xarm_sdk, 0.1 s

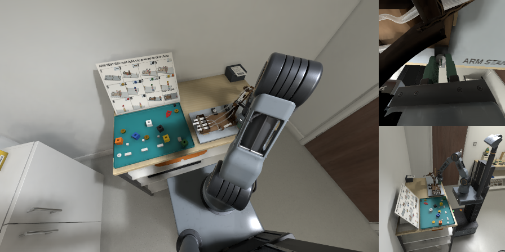R 337 -270 49, 0 0 -100, 24 -97 0, 19. Base. Camera 8 145 682, 54 -17 -82, -30 -95 0
arm.set_servo_cartesian([337.3, -269.6, 48.5, -179.7, 0.1, 14.1])
arm.set_gripper_position(170)
base.move(0.0, 0.0, 0.0)

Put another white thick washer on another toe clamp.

arm.set_servo_cartesian([337.4, -269.6, 47.4, -179.7, 0.2, 14.1])
arm.set_gripper_position(307)
